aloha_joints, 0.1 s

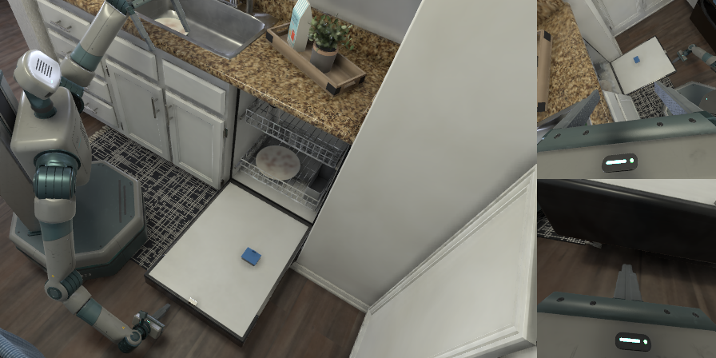R joints -15 23 33 63 -94 76 -111, 342 -487 47, 55 59 -59, 73 -68 1, 0. L joints 135 23 -63 77 -65 108 10, 484 57 1077, 38 -36 -85, -86 -47 -18, 128. Torso joints 231. Camera 437 -1049 1760, 26 56 -79, 96 -25 14
[2.359, 0.395, -1.098, 1.351, -1.143, 1.885, 0.169, 1.00, -0.259, 0.400, 0.582, 1.096, -1.639, 1.329, -1.934, 0.00, 0.231]

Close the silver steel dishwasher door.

[2.359, 0.395, -1.098, 1.351, -1.143, 1.885, 0.169, 1.00, -0.243, 0.367, 0.543, 1.151, -1.676, 1.287, -1.876, 0.00, 0.231]
